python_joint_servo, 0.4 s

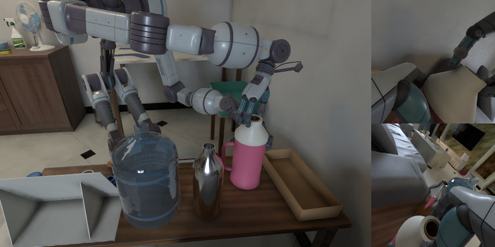R joints 118 -15 -101 54 76 -113 154, 751 230 303, 0 0 -100, 7 -100 0, 54, tips 27 16 153, 29 93 155, 5 87 155. L joints 29 13 7 104 50 -33 40, 749 248 188, 54 -77 -34, -82 -57 -2, 112, tips 21 11 152, 29 -122 156, 5 -120 155. Torso joints 334. Camera 1177 -388 696, -70 51 -50, 60 80 -2
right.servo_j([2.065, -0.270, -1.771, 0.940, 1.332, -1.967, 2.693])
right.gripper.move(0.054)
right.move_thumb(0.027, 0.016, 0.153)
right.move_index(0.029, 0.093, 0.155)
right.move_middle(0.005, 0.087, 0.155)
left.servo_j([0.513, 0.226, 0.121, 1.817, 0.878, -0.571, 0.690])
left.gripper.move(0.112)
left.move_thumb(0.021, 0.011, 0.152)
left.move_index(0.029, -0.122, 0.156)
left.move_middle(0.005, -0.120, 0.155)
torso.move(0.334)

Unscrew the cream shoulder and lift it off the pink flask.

right.servo_j([2.063, -0.236, -1.762, 1.026, 1.255, -1.941, 2.596])
right.gripper.move(0.039)
right.move_thumb(0.019, 0.055, 0.144)
right.move_index(0.029, 0.067, 0.149)
right.move_middle(0.006, 0.075, 0.150)
left.servo_j([0.515, 0.244, 0.112, 1.811, 0.911, -0.573, 0.678])
left.gripper.move(0.097)
left.move_thumb(0.020, -0.021, 0.157)
left.move_index(0.029, -0.104, 0.159)
left.move_middle(0.006, -0.105, 0.155)
